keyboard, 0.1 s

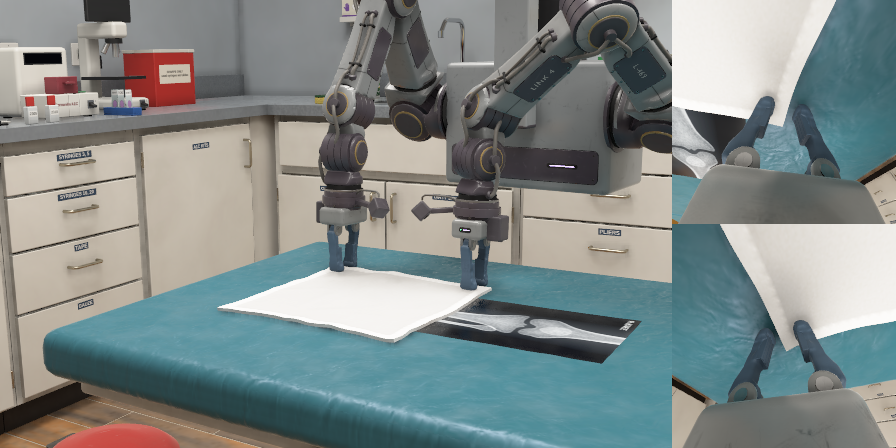R 6 328 1378, -2 100 -4, -57 -5 -82, 22. L 200 328 1252, -3 100 -5, 57 6 82, 22. Base. Camera 344, 0 19 98, 100 2 0

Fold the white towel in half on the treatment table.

R> x22 L> x22
